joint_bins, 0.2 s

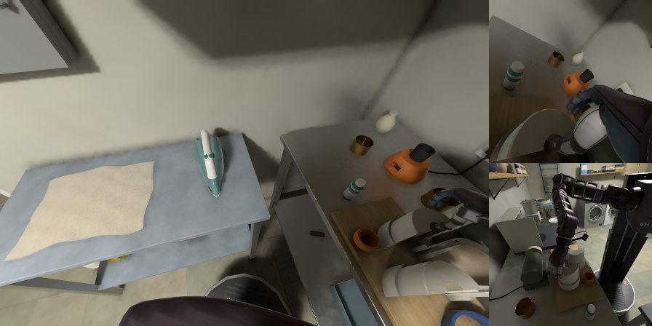R joints 21 106 -39 126 -122 42 -120, 391 -390 152, 1 0 -100, 98 -21 1, 48, tips 13 9 105, 20 69 105, 5 70 105, -8 33 55, -18 33 50. Torso joints 706. Base. Head 13 52. Camera 123 14 560, 60 15 -79, 23 -97 0

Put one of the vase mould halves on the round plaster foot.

127 123 122 127 116 128 136 152 128 128 128 128 128 128 128 128 128 128 128 128 128 128 128 128 128 128 128 128 128
